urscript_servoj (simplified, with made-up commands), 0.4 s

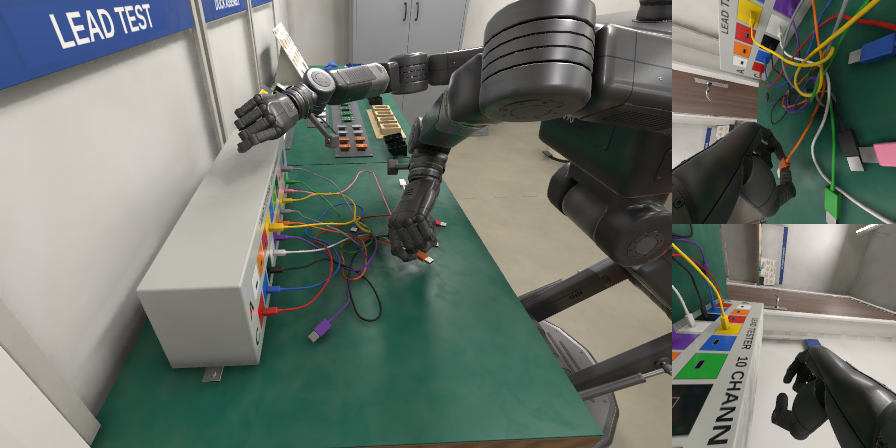R joints 86 20 -79 64 132 -15 -111, 727 37 194, 84 33 -42, -17 91 37, 6, tips 17 31 106, 18 62 108, 6 43 74, -10 40 66, -21 39 59. L joints 110 9 -124 106 83 -102 119, 406 144 23, -32 44 -84, -80 -59 0, 4, tips 18 -33 106, 18 -60 107, 7 -45 63, -10 -43 56, -22 -42 51. Torso joints 222. Base. Camera 572 622 431, -2 -83 -56, -100 4 -2
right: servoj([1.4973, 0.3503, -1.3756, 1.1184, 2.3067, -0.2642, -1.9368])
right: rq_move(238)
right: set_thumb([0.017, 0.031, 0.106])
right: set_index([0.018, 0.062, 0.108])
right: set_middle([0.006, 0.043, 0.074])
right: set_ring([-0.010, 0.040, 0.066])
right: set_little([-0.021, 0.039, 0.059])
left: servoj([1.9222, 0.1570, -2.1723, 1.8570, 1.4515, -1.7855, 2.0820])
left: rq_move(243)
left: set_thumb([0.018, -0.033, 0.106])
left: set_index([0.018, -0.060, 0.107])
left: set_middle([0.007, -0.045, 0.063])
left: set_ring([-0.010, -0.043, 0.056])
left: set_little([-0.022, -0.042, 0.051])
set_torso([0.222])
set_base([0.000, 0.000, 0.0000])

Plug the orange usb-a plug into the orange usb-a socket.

right: rq_move(239)
right: set_thumb([0.017, 0.031, 0.107])
right: set_middle([0.006, 0.043, 0.073])
left: servoj([1.9038, 0.1364, -2.1544, 1.8101, 1.5055, -1.8125, 2.1128])
left: rq_move(255)
left: set_thumb([0.018, -0.037, 0.104])
left: set_index([0.019, -0.057, 0.106])
left: set_ring([-0.011, -0.042, 0.056])
set_base([0.000, 0.000, -0.0001])
